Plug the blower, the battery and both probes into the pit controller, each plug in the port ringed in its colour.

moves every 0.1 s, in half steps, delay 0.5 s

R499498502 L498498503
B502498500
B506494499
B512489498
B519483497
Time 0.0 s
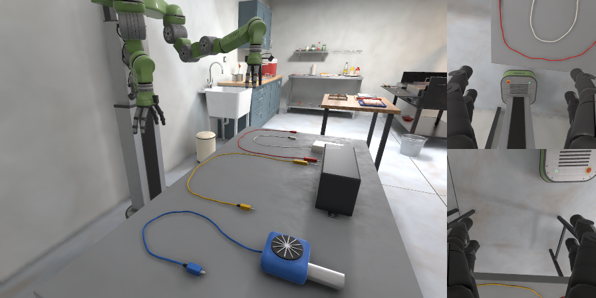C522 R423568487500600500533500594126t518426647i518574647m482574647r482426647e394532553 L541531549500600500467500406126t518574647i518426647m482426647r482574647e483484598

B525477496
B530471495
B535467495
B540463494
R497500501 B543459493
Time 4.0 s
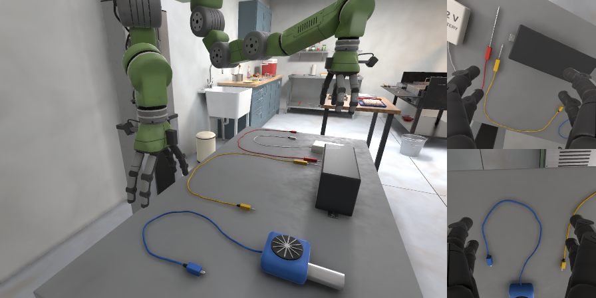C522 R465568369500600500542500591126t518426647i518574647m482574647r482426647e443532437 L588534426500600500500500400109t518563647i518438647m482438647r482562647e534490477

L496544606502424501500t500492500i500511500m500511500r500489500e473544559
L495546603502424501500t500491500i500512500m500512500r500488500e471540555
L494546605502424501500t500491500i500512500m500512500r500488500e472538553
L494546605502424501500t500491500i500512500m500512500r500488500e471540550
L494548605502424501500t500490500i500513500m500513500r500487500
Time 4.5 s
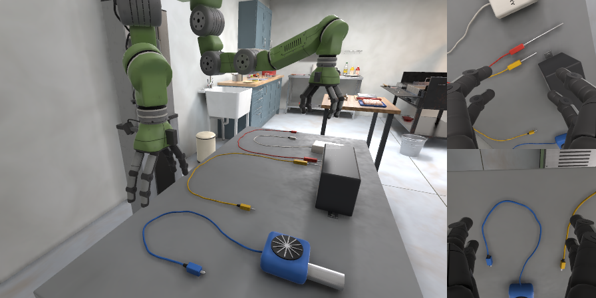C522 R465568369500600500542500591126t518426647i518574647m482574647r482426647e443532437 L586545453501600499565499424082t518553647i518454647m482454647r482546647e527503494

L495548603502424501500t500488500i500506500m500506500r500494500
L494550602502424501500t500488500i500505500m500505500r500495500
L495550600500426500500t500491500i500502500m500502500r500498500
L495550600500424500500t500489497i500519494m500519494r500481494
L494550597502424501500t500497500i500501500m500501500r500499500
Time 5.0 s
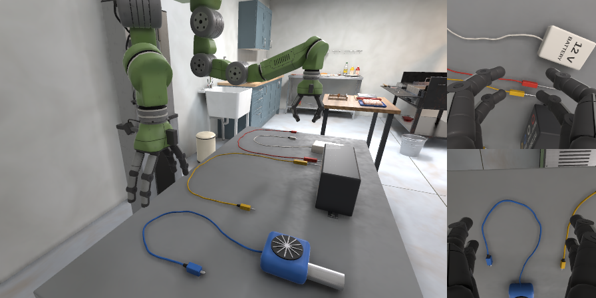C522 R465568369500600500542500591126t518426647i518574647m482574647r482426647e443533437 L585557480500600500599500484051t518538647i518472647m482472647r482528647e519515510

L493548595502426501500t500493498i500508497m500508497r500492497
L496540580503430499500t500500501i500492502m500492502r500508502
L497530562503440499500
L498520538502464501500
L497510520500488500500
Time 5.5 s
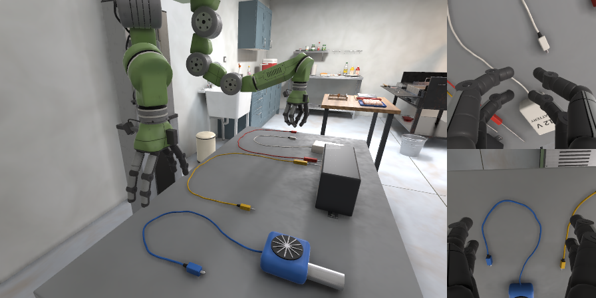C522 R465568369500600500542500591126t518426647i518574647m482574647r482426647e443533437 L584571507500600499585501552019t518521646i518486645m482486645r482514645e512527520

L498502508t500501500
hold
hold
hold
hold
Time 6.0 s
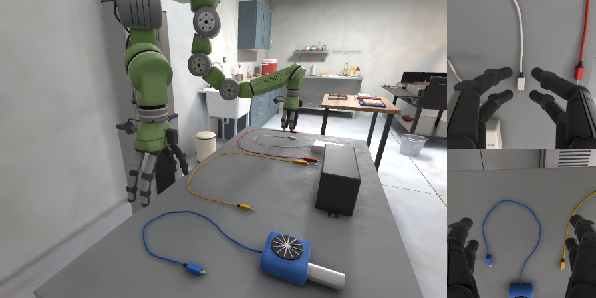C522 R465568369500600500542500591126t518426647i518574647m482574647r482426647e443533437 L584580523499600500550501586025t518520646i518480646m482480646r482520646e509534525

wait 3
L498508499
L498520496
L499534494
L499542494500502500500
L498538499
L497528501
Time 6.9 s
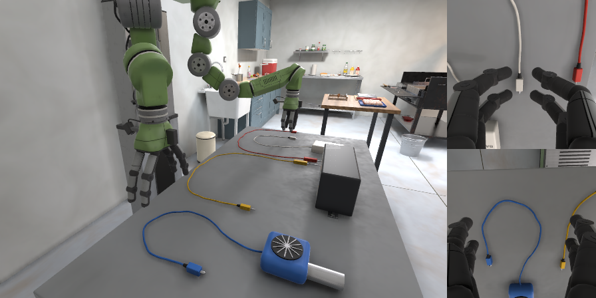C522 R465568369500600500542500591126t518426647i518574647m482574647r482426647e443533437 L583580524500600500551500586026t518521646i518479646m482479646r482521646e508534525

L497518501
L497510501
hold
hold
hold
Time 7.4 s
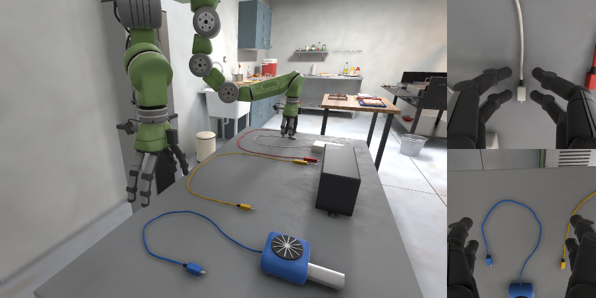C522 R465568369500600500542500591126t518426647i518574647m482574647r482426647e443533437 L584588522499600500552500586026t518521646i518479646m482479646r482521646e508537525

Lt500495500i500505500m500505500r500496500
hold
Lt500495500i500505500m500505500r500495500
Lt500495500i500505500m500505500r500495500
Lt500495500i500505500m500505500r500496500
Lt500495500i500505500m500505500r500495500
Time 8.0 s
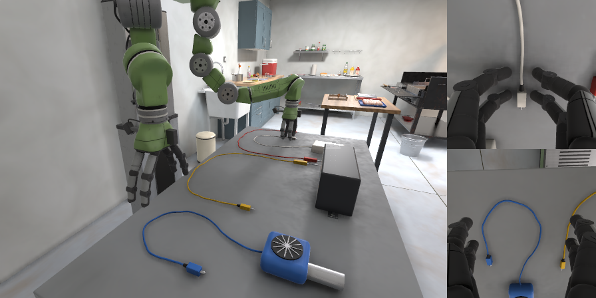C522 R465568369500600500542500591126t518426647i518574647m482574647r482426647e443533437 L583591522500600500552500586026t518521646i518479646m482479646r482521646e507538525

Lt500495500i500505500m500501500r500499500
Lt500495500i500505500r500500499
Lt500495500i500505500r500500499
Lt500495500i500505500
Lt500495500i500506500
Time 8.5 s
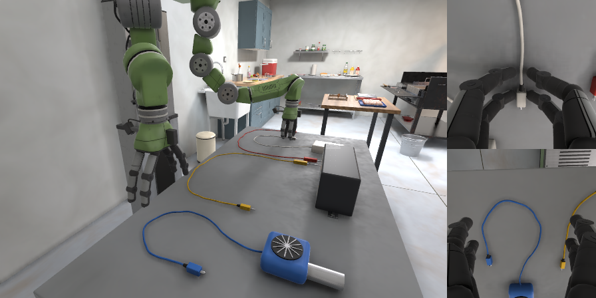C522 R465568369500600500542500591126t518426647i518574647m482574647r482426647e443533437 L583591522500600500552500586010t518513646i518487647m482486647r482515647e507538525

Lt500494499i500507499r500501500
Lt500494499i500508499
Lt500488494i500516492m500514494r500487495
Lt500471482i500539473m500537478r500463479
Lt500459466i500553448m500550456r500449458
